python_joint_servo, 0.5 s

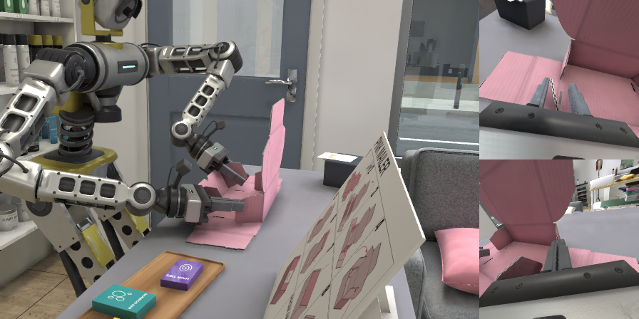R joints -6 56 -20 106 -165 -5 34, 494 -263 48, 88 46 -12, 46 -89 -1, 2. L joints 98 -6 -133 110 -149 84 139, 448 -18 36, 85 -1 -53, 0 -100 1, 38. Torso joints 365. Base. Camera 705 -1183 392, -22 94 -25, 97 23 3
right.servo_j([-0.097, 0.970, -0.346, 1.852, -2.874, -0.089, 0.592])
right.gripper.move(0.002)
left.servo_j([1.709, -0.102, -2.318, 1.916, -2.594, 1.471, 2.429])
left.gripper.move(0.038)
torso.move(0.365)
base.move(0.000, 0.000, 0.000)

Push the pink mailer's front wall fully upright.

right.servo_j([-0.099, 0.972, -0.343, 1.858, -2.874, -0.082, 0.591])
right.gripper.move(0.000)
left.servo_j([1.725, -0.094, -2.304, 1.829, -2.576, 1.389, 2.366])
left.gripper.move(0.032)
torso.move(0.364)
